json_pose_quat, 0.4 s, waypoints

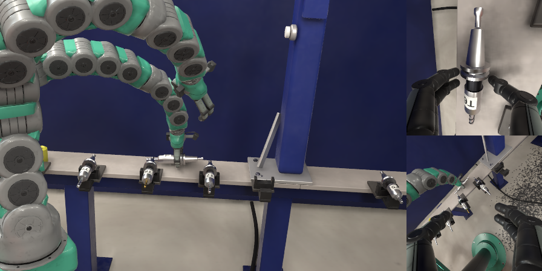R 551 -155 438, 44 49 -75, 28 -87 -41, 80, tips 0 -52 146, 12 45 147, -12 45 147. L 796 260 29, 22 24 -95, -55 -77 -32, 51, tips 0 34 145, 12 -34 147, -12 -34 147. Camera -196 -1171 899, 56 72 -40, 80 -59 5
{"right": {"position": [0.551, -0.155, 0.438], "rotation": [0.242, -0.932, -0.082, -0.257], "gripper": 0.080, "thumb": [0.000, -0.052, 0.146], "index": [0.012, 0.045, 0.147], "middle": [-0.012, 0.045, 0.147]}, "left": {"position": [0.796, 0.260, 0.029], "rotation": [0.148, -0.939, 0.303, -0.069], "gripper": 0.051, "thumb": [0.000, 0.034, 0.145], "index": [0.012, -0.034, 0.147], "middle": [-0.012, -0.034, 0.147]}}

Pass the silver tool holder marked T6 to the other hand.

{"right": {"position": [0.596, -0.091, 0.397], "rotation": [0.296, -0.931, -0.082, -0.200], "gripper": 0.056, "thumb": [0.000, -0.036, 0.145], "index": [0.012, 0.030, 0.146], "middle": [-0.012, 0.030, 0.146]}, "left": {"position": [0.796, 0.261, 0.027], "rotation": [0.147, -0.939, 0.303, -0.070], "gripper": 0.037, "thumb": [0.000, 0.026, 0.145], "index": [0.012, -0.027, 0.147], "middle": [-0.012, -0.026, 0.147]}}
